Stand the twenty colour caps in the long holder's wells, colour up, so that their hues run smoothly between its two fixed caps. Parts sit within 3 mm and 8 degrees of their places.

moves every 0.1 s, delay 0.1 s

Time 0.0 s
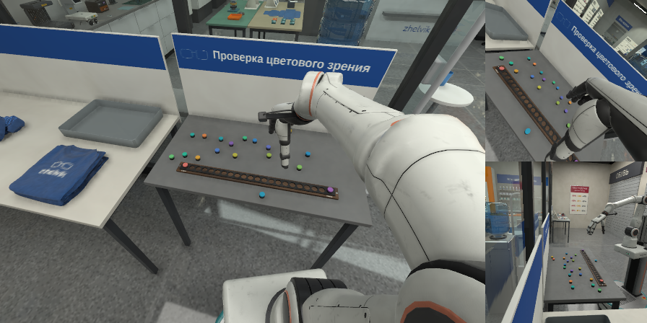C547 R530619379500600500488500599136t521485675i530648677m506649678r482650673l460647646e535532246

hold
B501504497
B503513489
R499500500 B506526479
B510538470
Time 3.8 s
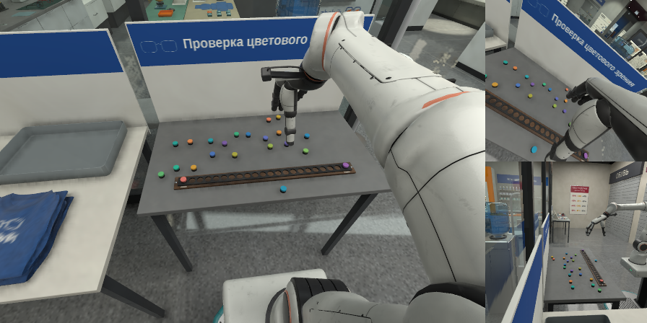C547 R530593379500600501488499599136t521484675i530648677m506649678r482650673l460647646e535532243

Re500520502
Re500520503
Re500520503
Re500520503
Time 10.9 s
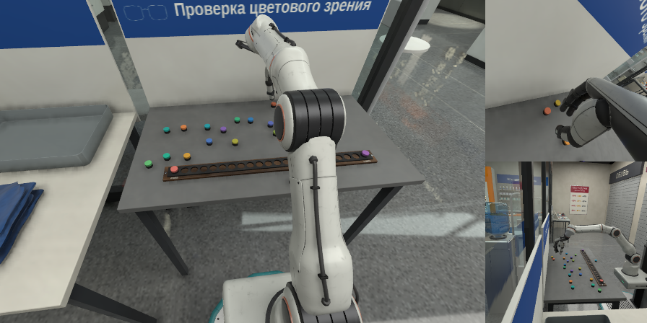C547 R536616455502600502570497571034t522539677i534594678m509595678r486557594l469555585e528554323

R501514517501506499500
R501512515501504500500
R501512513501503500500
R500511510
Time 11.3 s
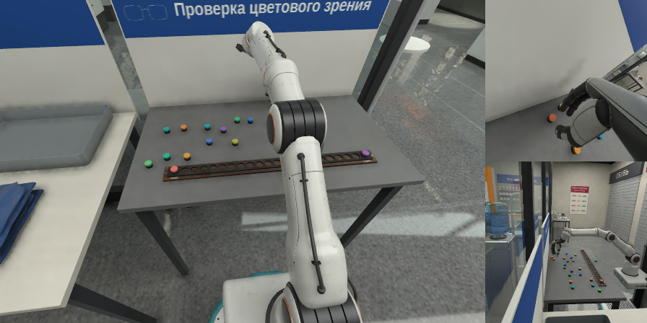C547 R536622463503600502576496565034t522539677i534594678m509595678r486557594l469555585e527565332

R500510508
R500508506
R500508505
R500505503
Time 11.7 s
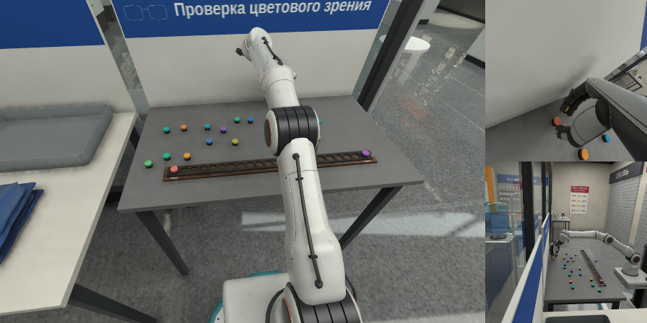C547 R536626466503600502576496565034t522539677i534594678m509595678r486557594l469555585e526571337

R501504501
R501502500
R500501499
hold
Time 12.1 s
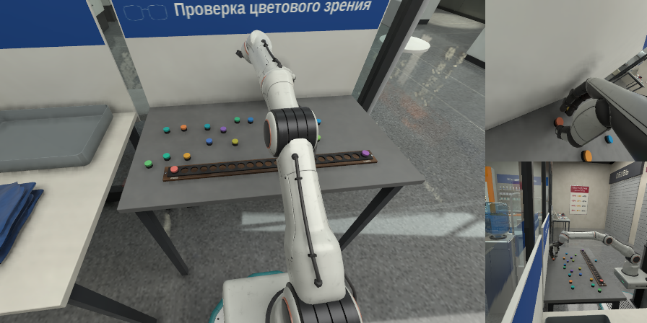C547 R536629467503600503576496565034t522539677i534594678m509595678r486557594l469555585e526573338

hold
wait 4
R501498498
hold
hold
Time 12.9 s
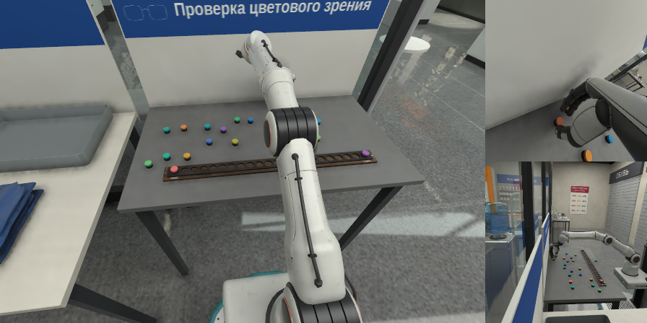C547 R536628467503600503576496565034t522539677i534594678m509595678r486557594l469555585e526572337

hold
R501507498t500504500i500495500m500496500
R501513498t500505500i500494500m500495500
R500511499t500505500i500494500m500494500
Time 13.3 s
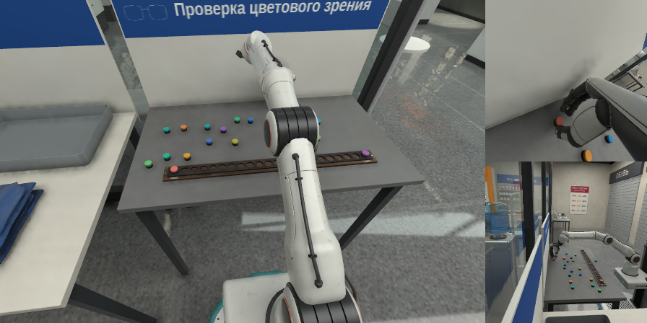C547 R536629467504600503576496565032t522540677i534593678m509594678r486557594l469555585e526571337

R500505499t500504500i500494500m500494500
Rt500504500i500494500m500494500
Rt499504500i500494500m500494500
Rt500499500i500498500m500494500
